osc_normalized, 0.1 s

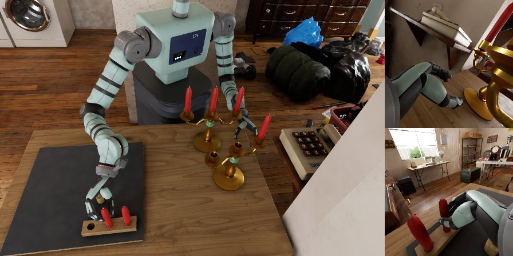R 505 -588 85, 77 -4 -64, -5 -100 0, 13, tips 13 25 104, 18 50 105, 3 51 105. L 513 -6 63, 45 -84 -29, -88 -47 0, 53, tips 13 -6 104, 18 -71 106, 3 -72 106. Base. Camera 884 -623 790, -53 47 -71, 61 79 7

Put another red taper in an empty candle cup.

[0.000, 0.000, 0.000, 0.000, 0.000, 0.000, 1.00, 0.000, 0.000, 0.000, 0.000, 0.000, 0.000, 0.000, 0.000, 0.000, 0.000, 0.000, 0.000, 0.000, 0.000, 0.000, -0.32, 0.000, 0.000, 0.000, 0.000, 0.000, 0.000, 0.000, 0.000, 0.000, 0.000, 0.000, 0.000]
